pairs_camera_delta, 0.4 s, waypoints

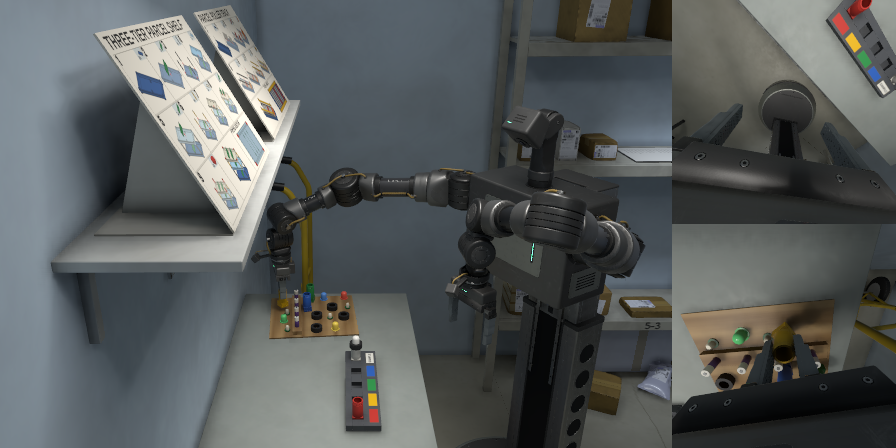R -183 236 2061, 1 93 37, -20 -37 91, 27. L 322 249 1447, 1 93 37, -50 -32 80, 110. Base. Camera 1060, -1 -93 -37

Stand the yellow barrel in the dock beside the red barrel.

R: position x=+14 y=-45 z=-50 rotation rx=-0.1 ry=+2.5 rz=+1.2 grip=-4 | L: position x=+1 y=+0 z=+0 | base forward=+0 left=+0 turn_left=+0.0
